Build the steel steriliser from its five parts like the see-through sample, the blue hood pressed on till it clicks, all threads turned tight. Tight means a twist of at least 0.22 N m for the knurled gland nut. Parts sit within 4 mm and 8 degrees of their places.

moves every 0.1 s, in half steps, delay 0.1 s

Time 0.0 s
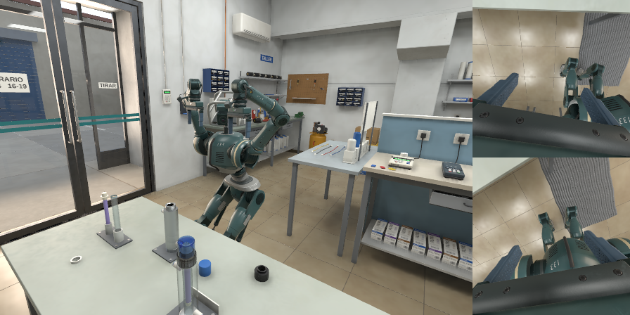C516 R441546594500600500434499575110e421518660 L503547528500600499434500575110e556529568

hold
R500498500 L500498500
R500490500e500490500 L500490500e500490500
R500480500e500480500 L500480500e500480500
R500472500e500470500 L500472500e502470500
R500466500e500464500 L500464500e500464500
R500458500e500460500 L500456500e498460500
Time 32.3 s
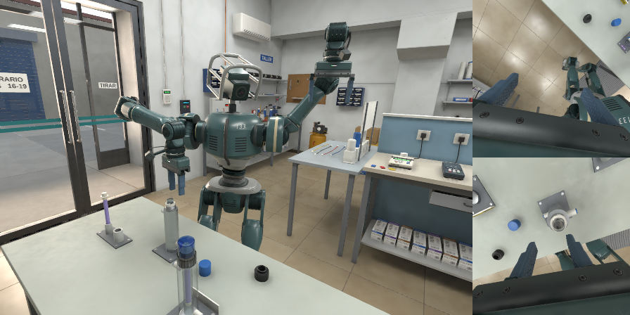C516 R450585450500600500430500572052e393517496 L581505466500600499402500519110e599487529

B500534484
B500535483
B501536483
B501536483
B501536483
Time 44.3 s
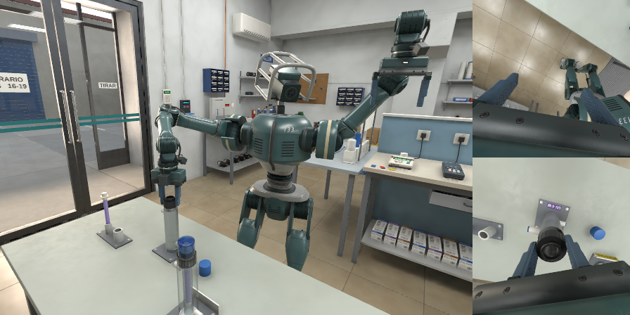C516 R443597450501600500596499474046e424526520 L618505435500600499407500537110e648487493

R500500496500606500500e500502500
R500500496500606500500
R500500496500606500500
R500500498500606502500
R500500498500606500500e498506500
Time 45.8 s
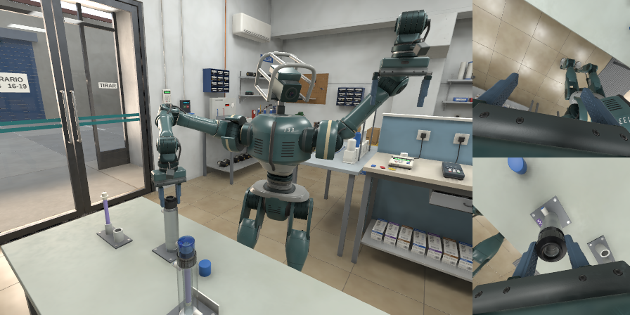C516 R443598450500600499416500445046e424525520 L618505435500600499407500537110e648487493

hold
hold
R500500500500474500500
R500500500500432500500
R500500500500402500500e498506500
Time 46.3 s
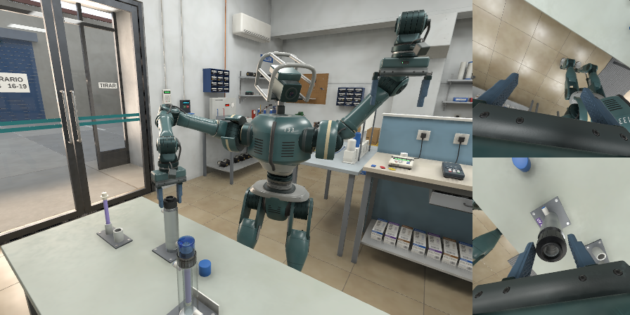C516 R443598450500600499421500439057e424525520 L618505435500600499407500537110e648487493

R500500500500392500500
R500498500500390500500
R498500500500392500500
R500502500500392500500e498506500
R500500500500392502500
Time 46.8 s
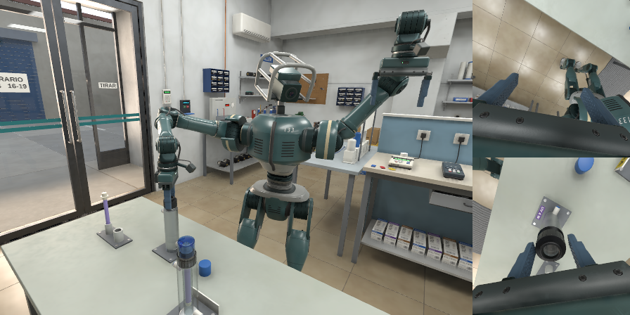C516 R443598450501600500518500402057e423528520 L618505435500600499407500537110e648487493

R500498500500392502500
R500500500500392500500
R500502500500392500500e498506502
R500500500500392500500
R502500500500392500500
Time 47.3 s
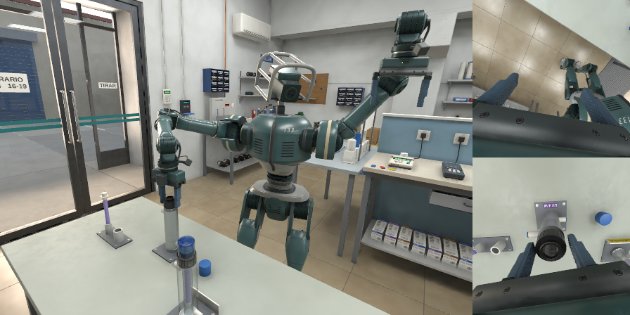C516 R443598450500600500594500465057e423530520 L618506435500600499407500537110e648487493

R500500500500390500500
R500500500500392500500e498504502
R500500500500392500500
R500500500500392500500
R500500500500392500500e498504502
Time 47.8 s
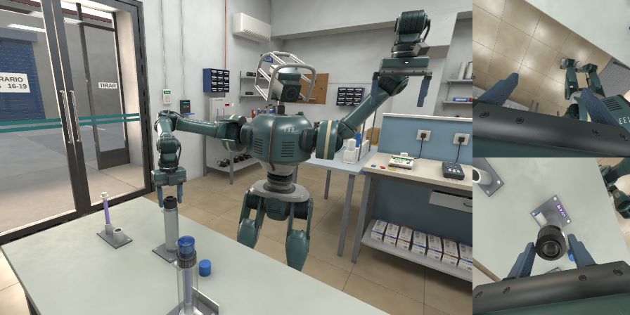C516 R443597449500600499578500563057e422532521 L618505435500600499407500537110e648487493

R500500500500392500500
R500500500500392500500
R500500500500392500500
R500500500500390500500e500502500
R500500500500390500500
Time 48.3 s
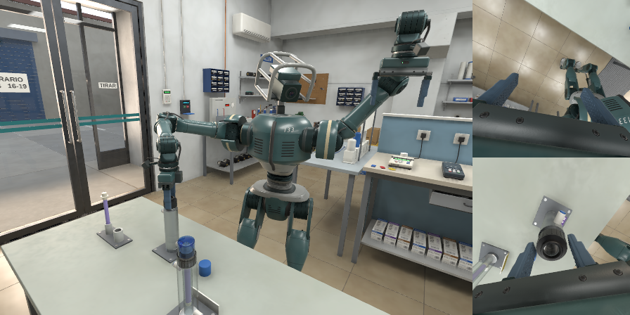C516 R443597450500600499485501599057e422534521 L618506435500600499407500537110e648487493

R500498500500392500500
R500500500500392500500
R500500500500392500500e500500500
R500500500500392500500
R500500500500392500500
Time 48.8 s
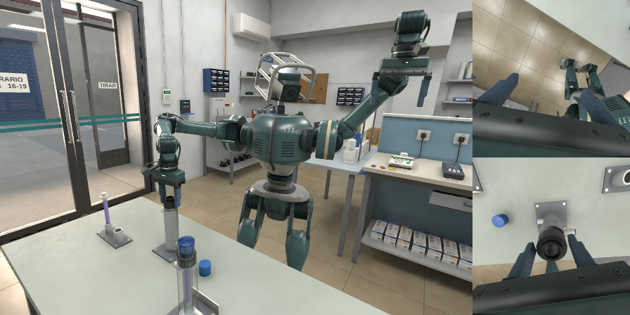C516 R443597450501600499407501538057e421535521 L618505435500600499407500537110e648487493

R500502500500416500500
R500500500500460500500
hold
hold
R500500500500500500483
hold
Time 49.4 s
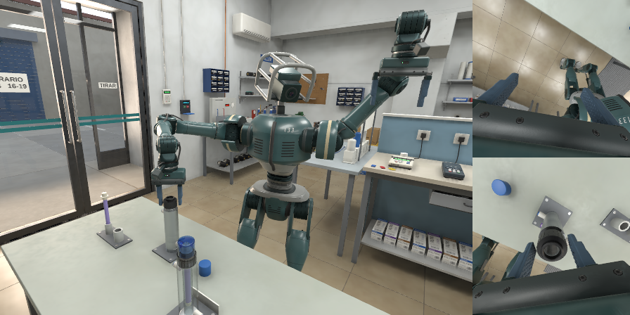C516 R443597450501600500401501490057e421536521 L618505435500600499407500537110e648487493

hold
hold
hold
hold
R502500500500526500500
R502500500500570500500e502492498
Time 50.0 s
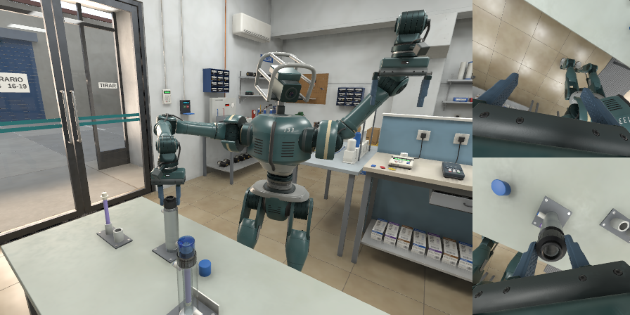C516 R443597450501600500401501490046e421536521 L618505435500600499407500537110e648487493

R502500500500598500500
R502500500500608500500
R502500500500608500500
R502500500500608500500e502490500
R502500500500610500500
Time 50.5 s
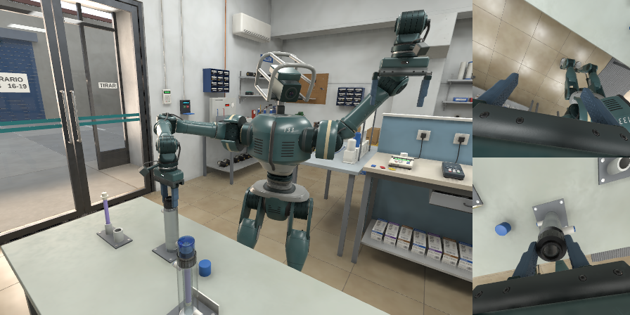C516 R443597450500600499427501569046e421535521 L618505435500600499407500537110e648487493

R502500500500612500500
R504500500500610500500
R504500500500610500500e502490500
R504500500500610498500
R504500498500608498500
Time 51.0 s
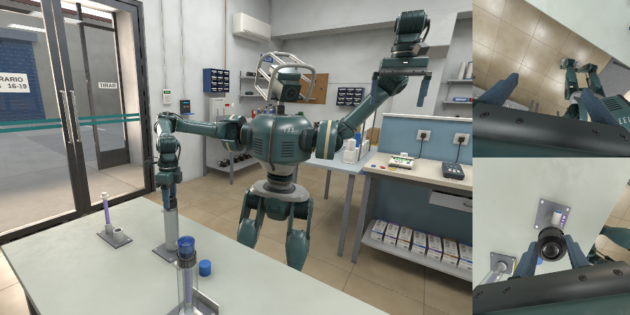C516 R443597450500600499523501597046e422533521 L618505435500600499407500537110e648487493

R504500498500610498500
R502500498500610498500e504488498
R502500498500610498500
R502498498500608500500
R502498498500608498500
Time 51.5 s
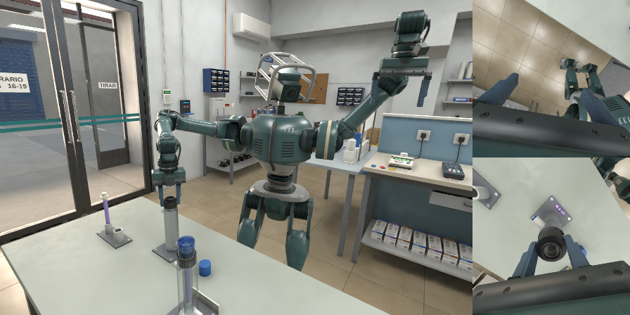C516 R443598450500600500592500539046e422531521 L618506435500600499407500537110e648487493

R502498496500610498500
R502498496500610500500e504486498
R500498496498610500500
R500498496498608500500
R500498498498608500500
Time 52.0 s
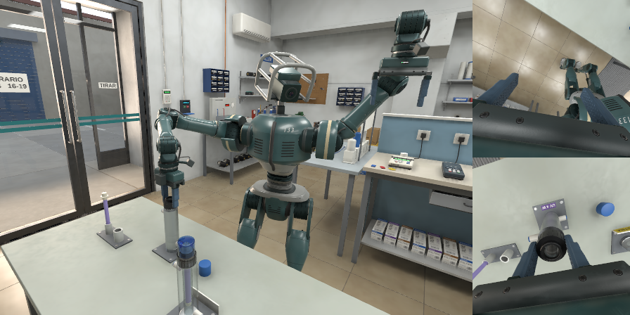C516 R443598450500600500573500432046e423529520 L618505435500600499407500537110e648487493

R500498498498610500500e504486500
R500498498500610500500
R500498498500608500500
R500498498498608500500
R500498498498608500500
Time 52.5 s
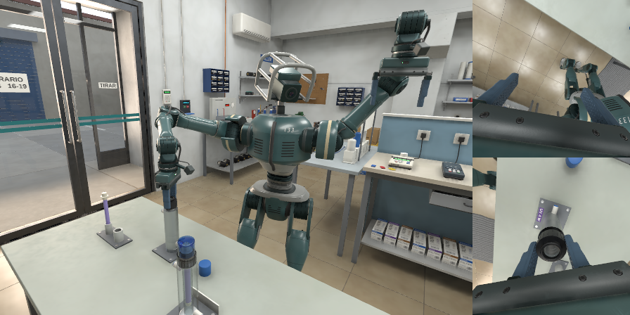C516 R443598450501600500479500402046e424527520 L618505435500600499407500537110e648487493

R500498498500610500500e506484497
R500498498500586500500
R500498500498540500500
hold
hold
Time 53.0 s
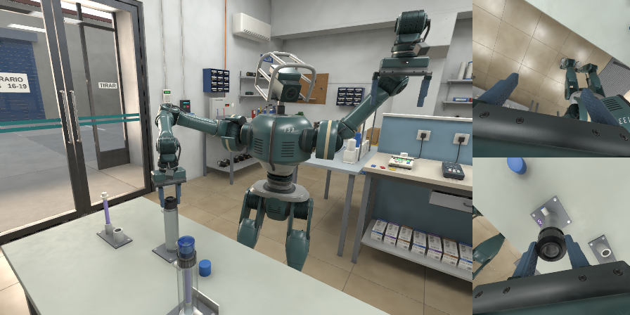C516 R443598450501600500415501447046e424525520 L618505434500600499407500537110e648487493

R500498500500500500500
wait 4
R500496500
hold
hold
R500496500500500500511
hold
hold
hold
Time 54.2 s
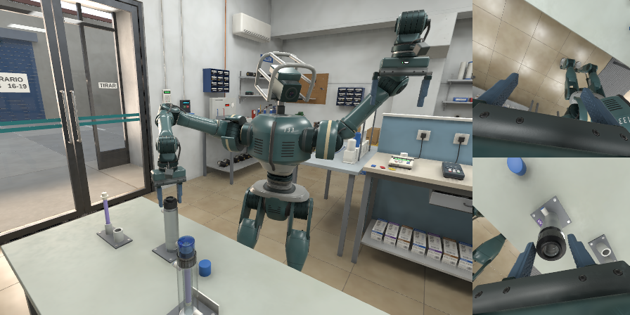C516 R443597450501600500415501447057e424525520 L618505435500600499407500537110e648487493

R500502500500476500500
R500500500500432502500
R500500502500402502500
R500502502500394500500
R500502500500390500500e498508500
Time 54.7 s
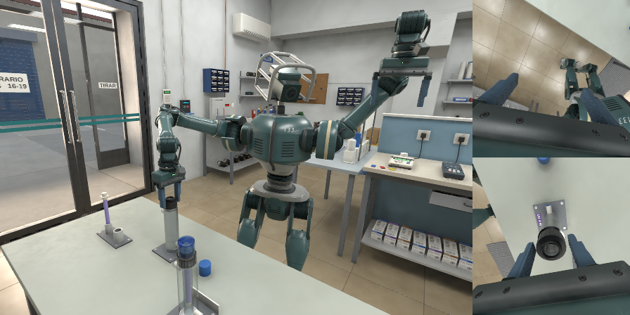C516 R443597450500600500455500411057e424526520 L618506435500600499407500537110e648487493

R500500500500392500500
R500500500500390500500
R500500500500392500500
R500500500500390500500e498504500
R500500500500390500500
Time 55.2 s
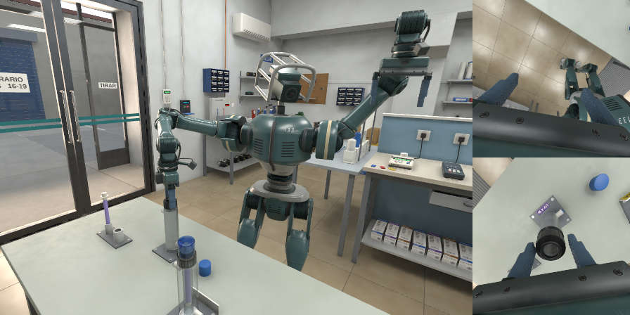C516 R443597450501600500555499416057e423529521 L618505435500600499407500537110e648487493

R500500500500394500500
R500500500500392500500
R500500500500392500500e498504504
R500500500500392500500
R500500500500392500500
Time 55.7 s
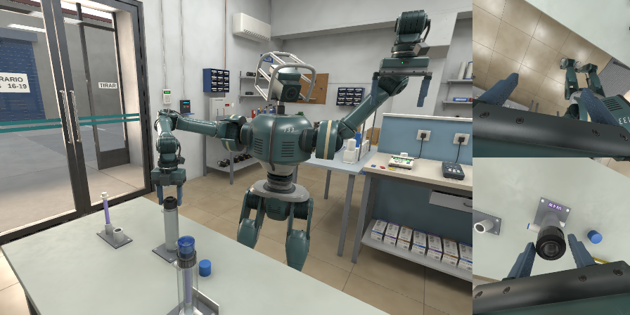C516 R443597450500600500600500504057e422531521 L618506435500600499407500537110e648487493

R500502500500390500500
R500500500498390500500e498504502
R500500500500390500500
R500500500500392500500
R500500500500392500500
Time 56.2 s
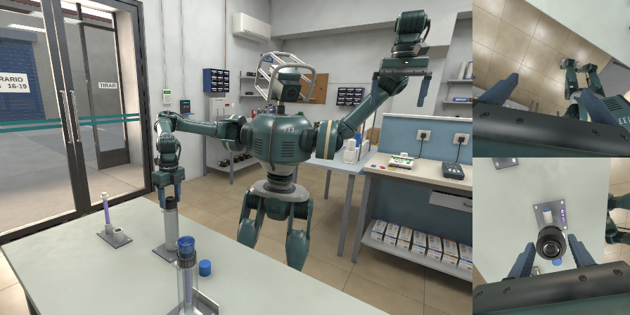C516 R443597450500600500547500588057e422533521 L618505435500600499407500537110e648487493

R500500500500392500500e500502500
R500500500500392500500
R500500500500392500500
R500500500500392500500
R500500500500392500500e500500500
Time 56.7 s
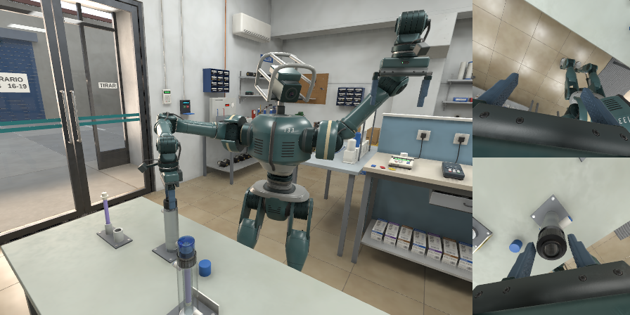C516 R443597450500600500448501585057e422535521 L618505435500600499407500537110e648487493

R500500500500390500500
R500500500500392500500
R500502500500392500500
R500500500500416500500
R500500500500462500500
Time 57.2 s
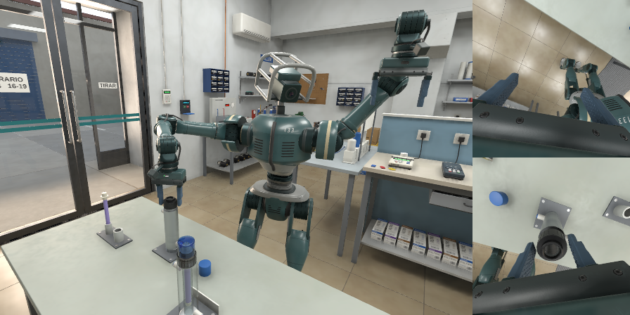C516 R443597450501600499400501501057e421536521 L618505435500600499407500537110e648487493

R500500500500490500500
hold
R500500500500500500483
hold
hold
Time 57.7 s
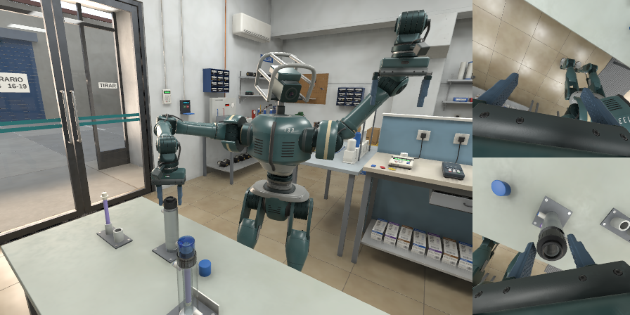C516 R443597450501600500400501491051e421537521 L618505435500600499407500537110e648487493

hold
hold
R502500500500500500493
R502500500500526500504e502492498
R502500500500570500500
R502500500500600500500
